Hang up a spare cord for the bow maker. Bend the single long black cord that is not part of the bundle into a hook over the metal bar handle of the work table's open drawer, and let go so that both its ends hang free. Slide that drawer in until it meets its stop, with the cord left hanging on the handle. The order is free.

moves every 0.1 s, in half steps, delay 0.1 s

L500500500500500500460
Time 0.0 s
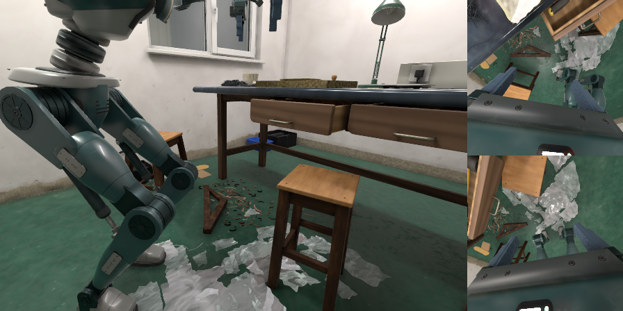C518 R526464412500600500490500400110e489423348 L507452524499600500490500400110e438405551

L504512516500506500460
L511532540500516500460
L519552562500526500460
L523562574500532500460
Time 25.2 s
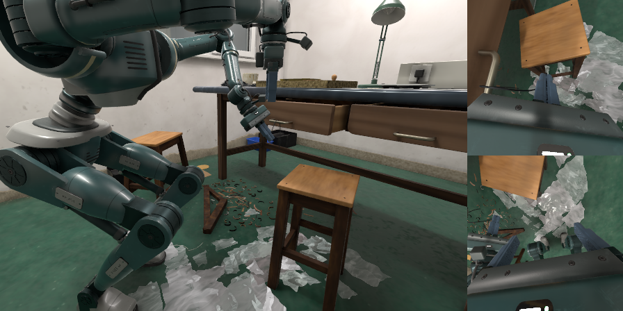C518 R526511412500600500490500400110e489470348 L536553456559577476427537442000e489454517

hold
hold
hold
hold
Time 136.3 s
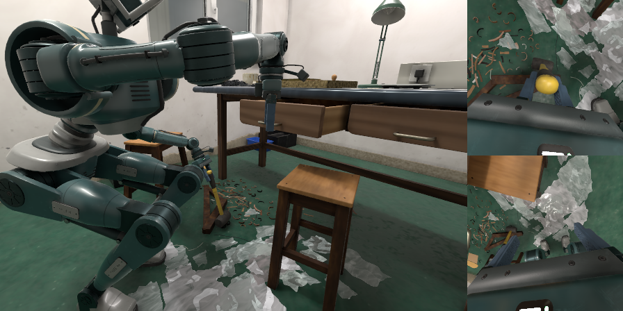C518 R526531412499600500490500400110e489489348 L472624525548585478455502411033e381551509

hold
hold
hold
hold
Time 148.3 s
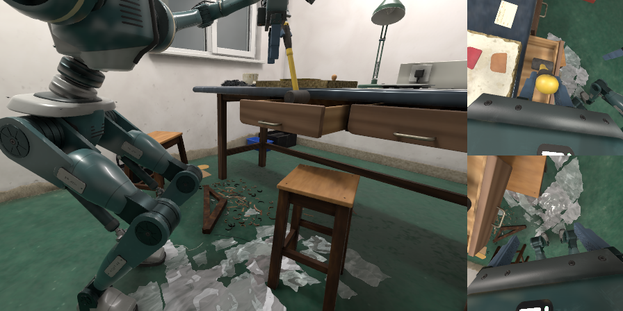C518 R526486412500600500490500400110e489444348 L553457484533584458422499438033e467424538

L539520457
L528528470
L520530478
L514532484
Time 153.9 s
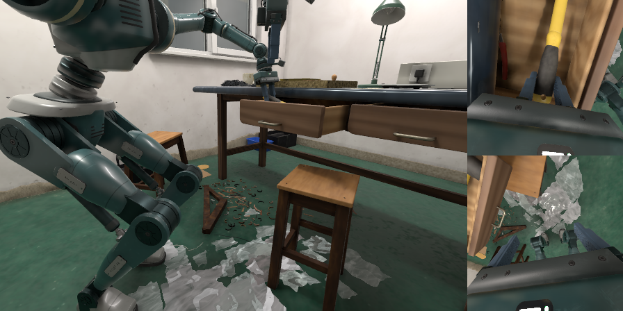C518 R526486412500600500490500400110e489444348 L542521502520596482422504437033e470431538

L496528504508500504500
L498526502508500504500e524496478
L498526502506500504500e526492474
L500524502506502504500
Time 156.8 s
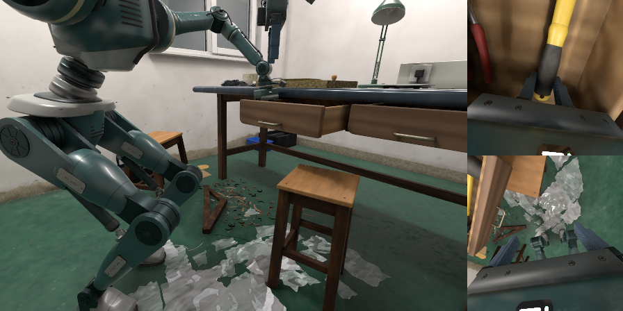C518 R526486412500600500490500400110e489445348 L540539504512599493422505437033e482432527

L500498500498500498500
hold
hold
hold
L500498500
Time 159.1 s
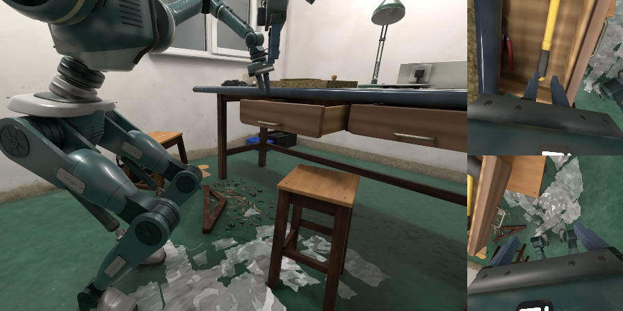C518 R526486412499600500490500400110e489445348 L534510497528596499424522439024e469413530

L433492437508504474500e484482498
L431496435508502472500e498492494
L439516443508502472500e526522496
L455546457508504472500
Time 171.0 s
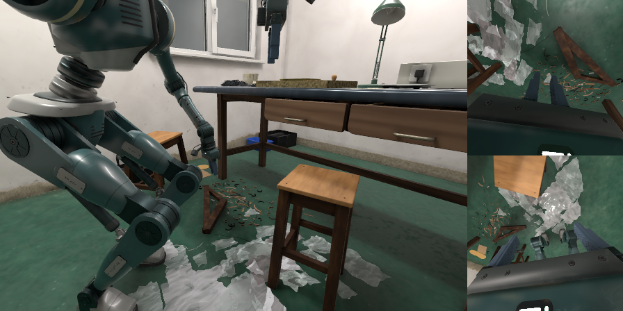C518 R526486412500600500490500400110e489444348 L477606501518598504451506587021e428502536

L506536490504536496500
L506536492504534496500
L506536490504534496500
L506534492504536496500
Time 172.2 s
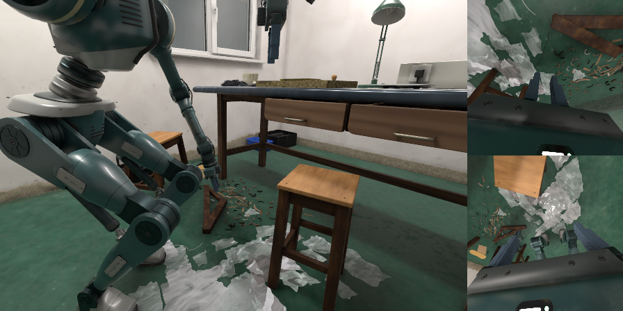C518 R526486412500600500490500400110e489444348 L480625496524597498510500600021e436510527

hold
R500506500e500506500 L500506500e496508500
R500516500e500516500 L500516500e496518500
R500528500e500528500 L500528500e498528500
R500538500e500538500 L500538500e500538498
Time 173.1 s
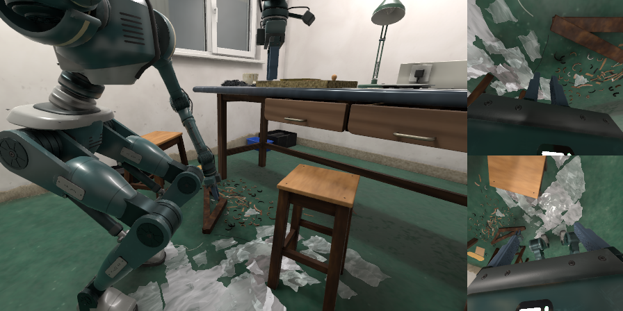C518 R526499412499600500490500400110e489456348 L480638496524597498510500600021e436521525

R500540500e500540500 L500540500e500540502
R500540500e500542500 L500540500e500540502
R500540500e500542500 L500540500e500540500
R500538500e500538500 L500538500e500538502
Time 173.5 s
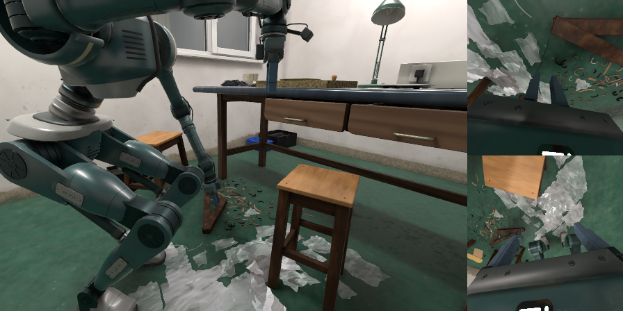C518 R526508412500600500490500400110e489464348 L480647496524597498510500600021e436530525

R500538500e500538500 L500538500e498540502
R500542500e500542500 L500542500e500542500
R500542500e500542500 L500542498e500542500
R500540500e500542500 L500540500e500542500
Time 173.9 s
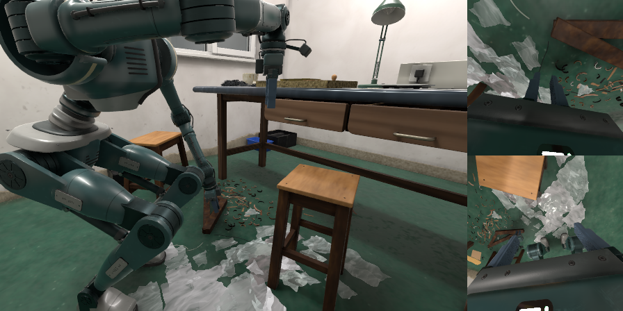C518 R526517412499600500490500400110e489473348 L480656496524597498510500600021e436540525

R500538500e500540500 L500538502e500540502
R500542500e500540500 L500540500e500540500
R500540500e500540500 L500540500e500540500
R500534500e500538500 L500534500e498538504
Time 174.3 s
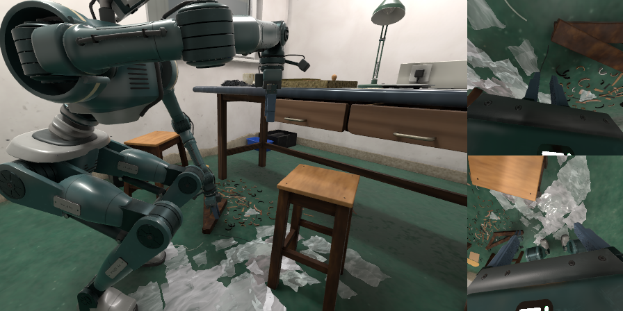C518 R526526412500600500490500400110e489482348 L480665496524597498510500600021e436548525

R500524500e500530502 L500524500e498530510
R500510500 L500512500e500516506
R500502500
hold
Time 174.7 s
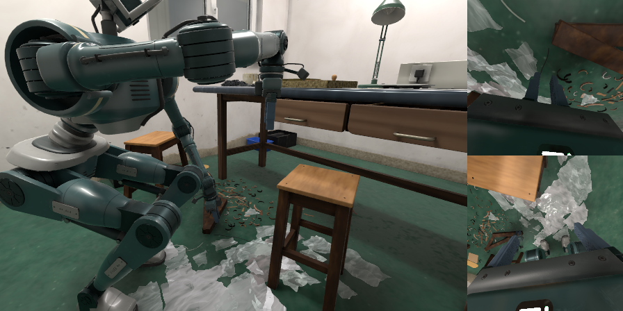C518 R526530412500600500490500400110e489489348 L480669496524597498510500600021e435555527

hold
hold
L500520500
L500540500
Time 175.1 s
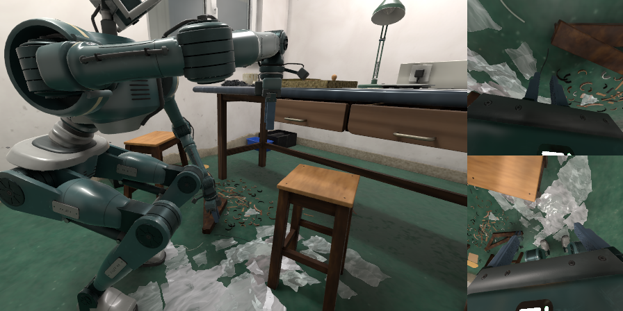C518 R526530412500600500490500400110e489489348 L480669497524597498510500600021e435555527

L500548498500500502500
L500550500
L498550500500498502500
L498548500
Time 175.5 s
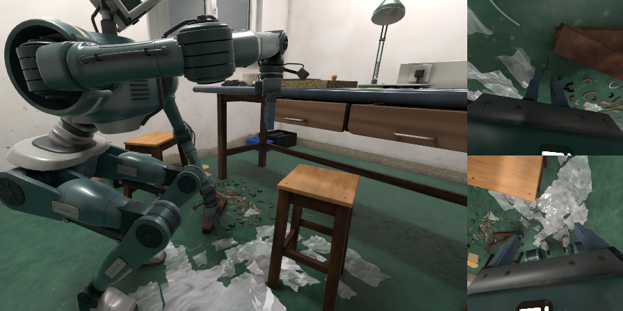C518 R526530412500600500490500400110e489489348 L480680497523597498510500600021e438560518

L500538500
L500528500
hold
L500504500
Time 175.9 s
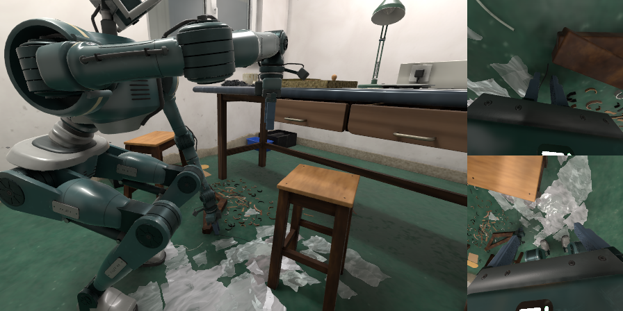C518 R526530412500600500490500400110e489489348 L480688497523597498509500600021e442564508

hold
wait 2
L498504502
L494506504
L496506504
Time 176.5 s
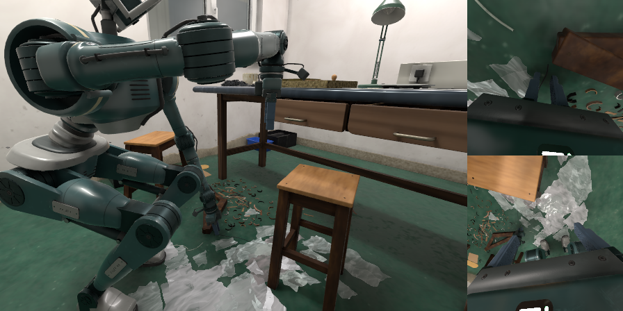C518 R526530412500600500490500400110e489489348 L480688497523597498509500600021e443565507

L498506502
L500508500
L500508498
L500508500
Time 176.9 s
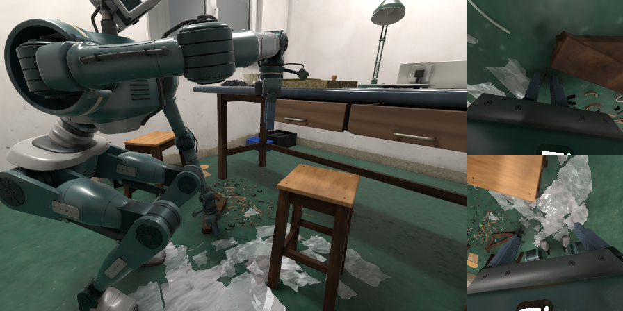C518 R526530412500600500490500400110e489489348 L480690497523597498509500600021e444565504

L500506500
L500506498
L500506500
L498508500500500502500
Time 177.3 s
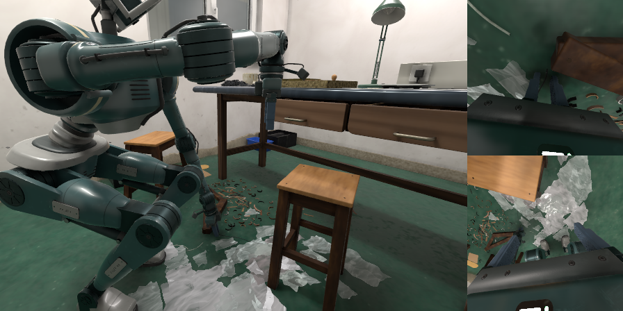C518 R526530412500600500490500400110e489489348 L479691497523597498509500600021e445566501

L500508500
L498506498
L502500500
hold
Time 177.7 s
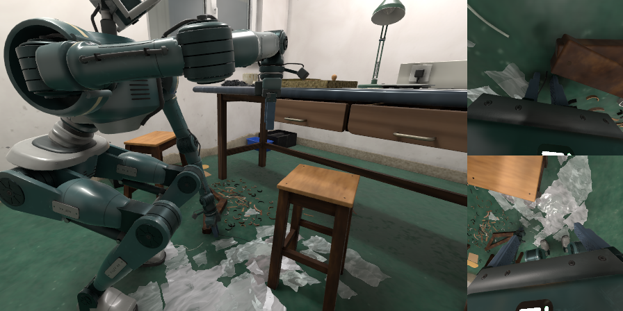C518 R526530412500600500490500400110e489489348 L479692497522598498509500600021e448566498

hold
hold
hold
hold
L502500502500500498495
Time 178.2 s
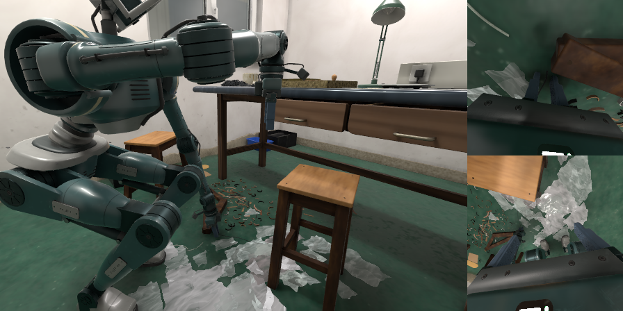C518 R526530412500600500490500400110e489489348 L479692497522598498509500600021e447566498

hold
L504502502
hold
L502502498500500500484
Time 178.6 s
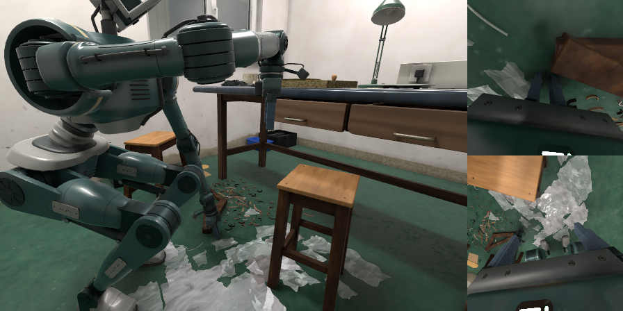C518 R526530412500600500490500400110e489489348 L479692497522597498509500600016e447566498

hold
hold
hold
hold
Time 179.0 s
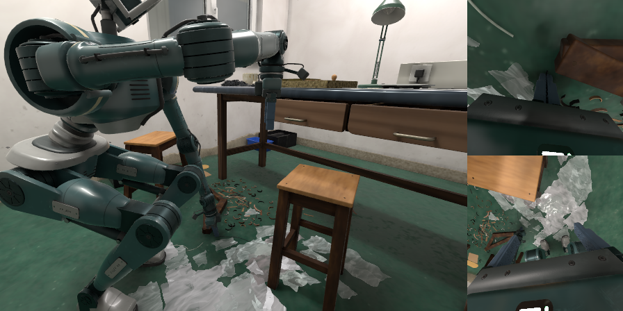C518 R526530412500600500490500400110e489489348 L479692496522598497509502600001e448566498

hold
L500502512
L492498508504498500500
L496488510e465498537
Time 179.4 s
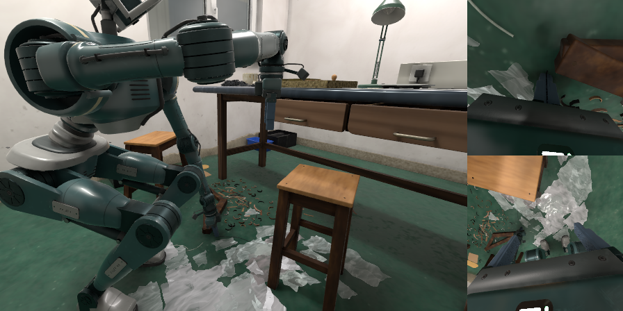C518 R526530412500600500490500400110e489489348 L479692496522598497509501600001e448566498

L506472504e463492551
L512460506e467484559
L512452502
L510450500500500498500
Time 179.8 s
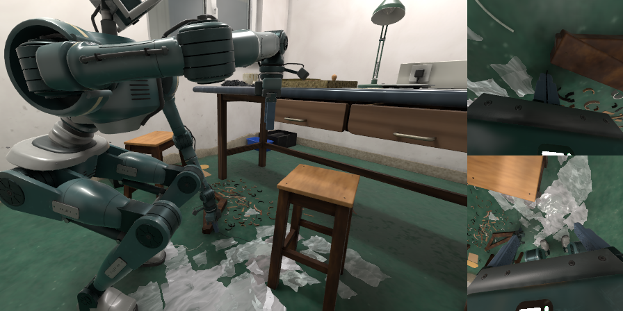C518 R526530412500600500490500400110e489489348 L480685497522598498508500600000e440564509

L510450498
L508456498
L506474500
hold
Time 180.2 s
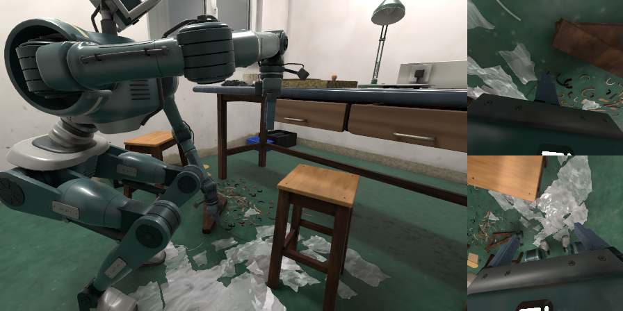C518 R526530412500600500490500400110e489489348 L482675497523597498508500600000e436559520

hold
hold
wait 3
L508482498
L516462498
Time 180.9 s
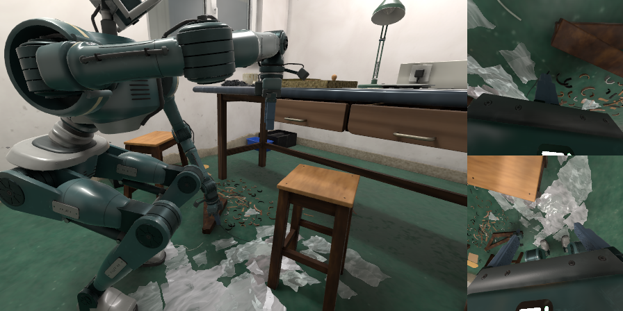C518 R526530412500600500490500400110e489489348 L482675497522597498508500600000e436559521

L522450500500498500500
L524446500
L524444498
L524444498500498500500
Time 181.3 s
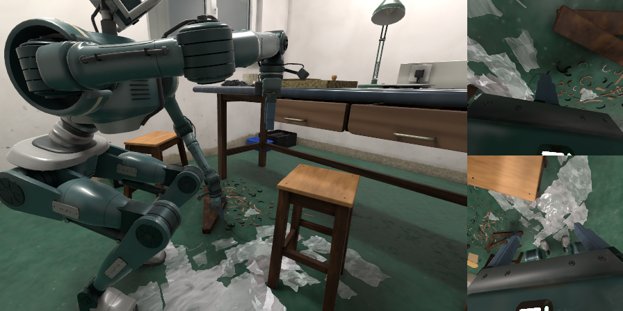C518 R526530412500600500490500400110e489489348 L487663497522597498507500600000e437554527

L526444498
L526444498500498498500
L524444498
L522444498500498500500
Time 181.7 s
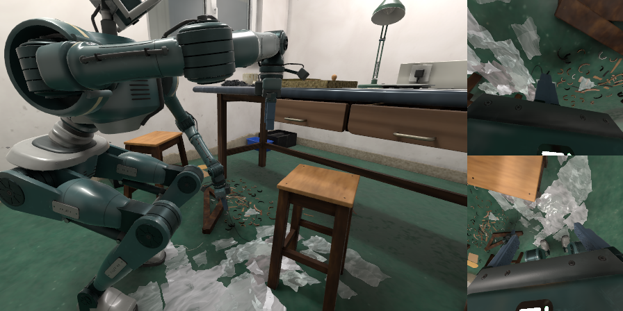C518 R526530412500600500490500400110e489489348 L492651496523597499506500600000e439548533

L524444498
L526444500500498500500e506480516
L524444500
L522444498
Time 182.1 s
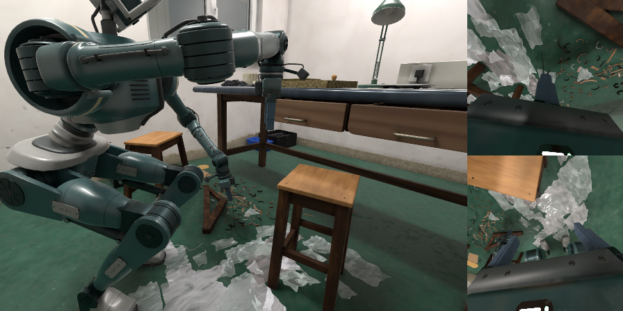C518 R526530412499600500490500400110e489489348 L497638496523597499505500600000e440542538

L526444498500498500500
L524444498
L522444496500498500500
L524446498
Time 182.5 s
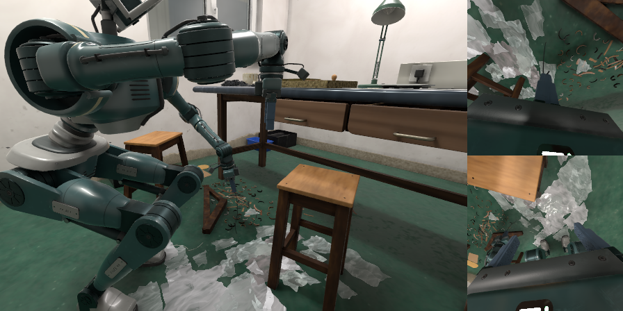C518 R526530412500600500490500400110e489489348 L503626496523597500504500600000e443537541

L520456498500498500500
L514466500
L508482500
hold
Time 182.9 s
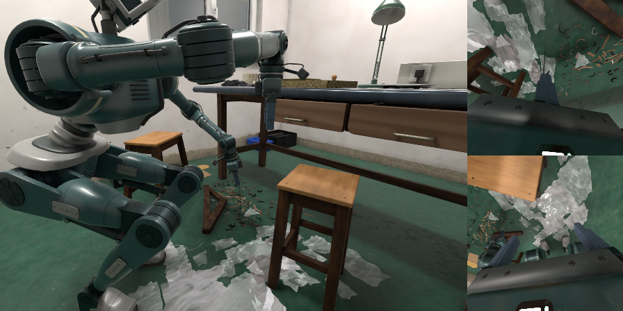C518 R526530412500600500490500400110e489489348 L506617496523597500503499600000e445533543

hold
hold
hold
hold
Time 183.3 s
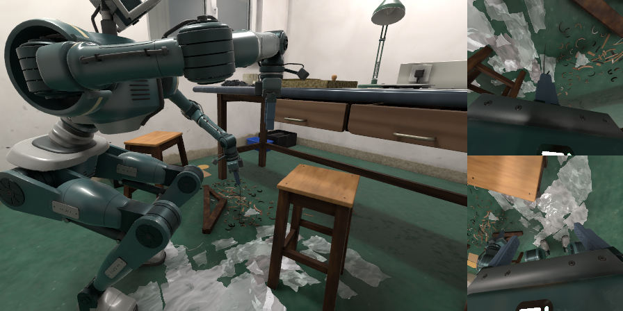C518 R526530412500600500490500400110e489489348 L507617496523597500503499600000e445533543

hold
hold
R500494500e500494500 L500494500e498496500
R500484500e500484500 L500486500e498486500
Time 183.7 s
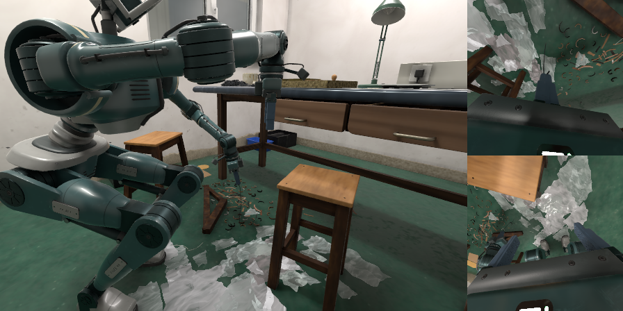C518 R526530412499600500490500400110e489489348 L507617496523597500503499600000e445533543

R500474500e500474500 L500476498e500474500
R500466500e500466500 L500466500e500466500
R500458500e500460500 L500456500e498460502
R500450500e500454502 L500450500e500454504
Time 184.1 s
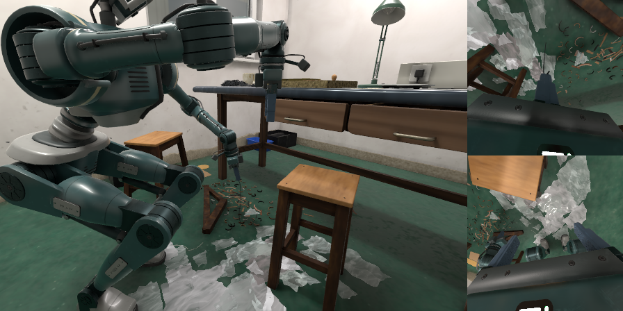C518 R526523412499600500490500400110e489483348 L507610496523597500503499600000e445528543

R500454500e500458502 L500454500e500456502
R500458500e500458500 L500458500e500458500
R500460500e500458500 L500460500e500458500
R500458500e500458500 L500458500e500458500
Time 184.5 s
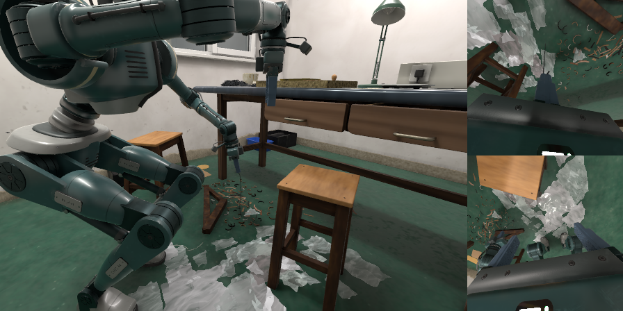C518 R526513412499600500490500400110e489474348 L507600496523597500503499600000e445518543

R500458500e500460500 L500458500e498458500
R500458500e500458500 L500458500e498458500
R500458500e500456500 L500458500e500458500
R500460500e500458500 L500460500e500458500
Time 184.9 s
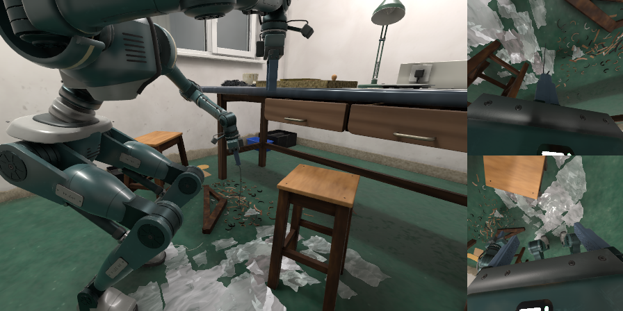C518 R526504412499600500490500400110e489464348 L507590496523597500503499600000e445509543

R500460500e500458500 L500460500e500458500
R500460500e500458500 L500458500e500458500
R500458500e500458500 L500458500e500458500
R500456500e500458500 L500456500e500456502
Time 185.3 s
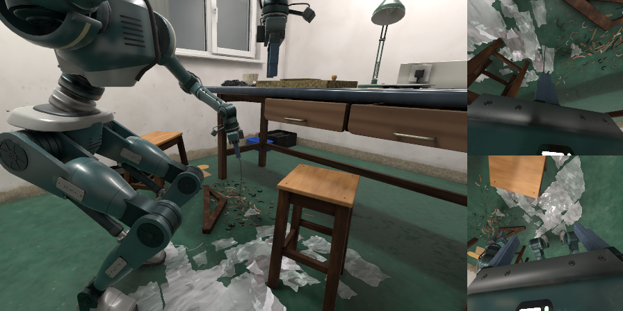C518 R526495412499600500490500400110e489455348 L507581496523597500503499600000e445499543

R500458500e500460500 L500458500e500458500
R500458500e500458500 L500460500e500458500
R500460500e500458500 L500462500e500460500
R500460500e500460500 L500460500e500460500
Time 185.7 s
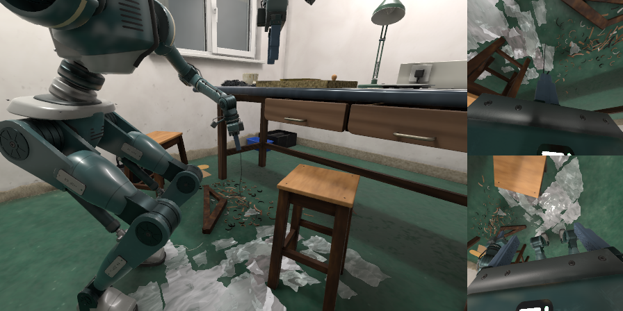C518 R526485412500600500490500400110e489446348 L506572496523597500503499600000e445490543

R500460500e500460500 L500458500e498460500
R500462500e500460500 L500462500e498460500
R500472500e500466500 L500472500e500466496
R500482500e500476498 L500482500e500476496
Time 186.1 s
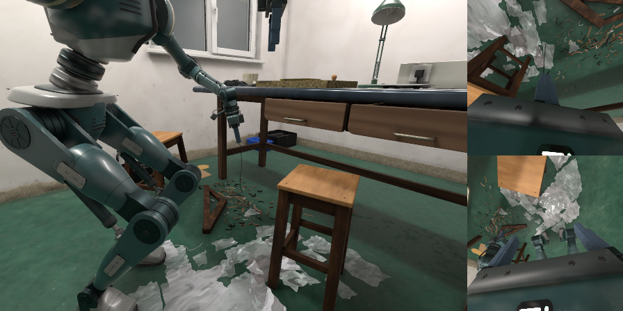C518 R526477412500600500490500400110e489437348 L506563496523597500503499600000e445481543

R500492500 L500492500
hold
L500498500
hold
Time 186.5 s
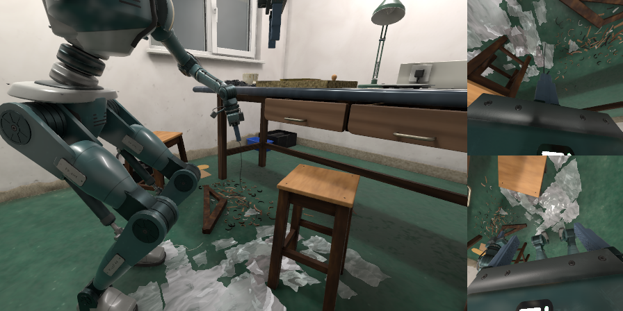C518 R526475412499600500490500400110e489434348 L506562496523597500503499600000e445478543

hold
R500498500
hold
hold
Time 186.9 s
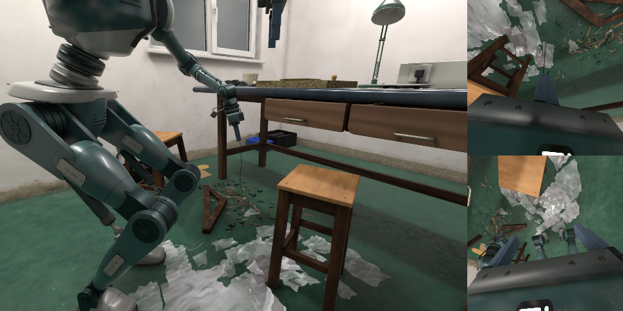C518 R526475412500600500490500400110e489434348 L506562496523597500503499600000e445478543

hold
hold
hold
hold
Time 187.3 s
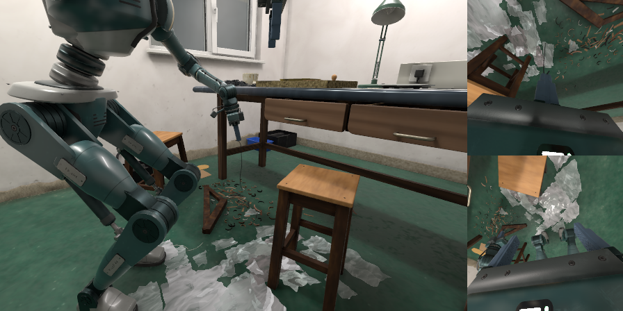C518 R526475412500600500490500400110e489434348 L506562496523597500503499600000e445478543

hold
hold
hold
hold
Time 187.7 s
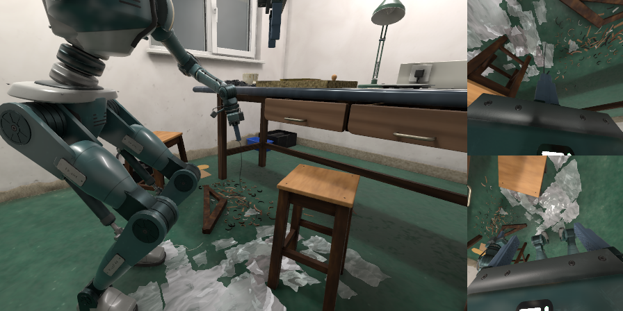C518 R526475412500600500490500400110e489434348 L506562496523597500503499600000e445478543

hold
hold
hold
hold
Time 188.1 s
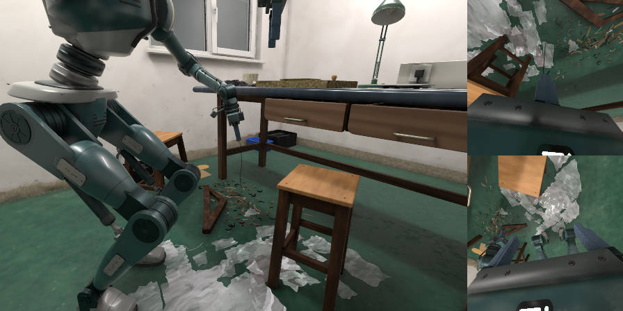C518 R526475412500600500490500400110e489434348 L506562496523597500503499600000e445478543

hold
hold
hold
hold
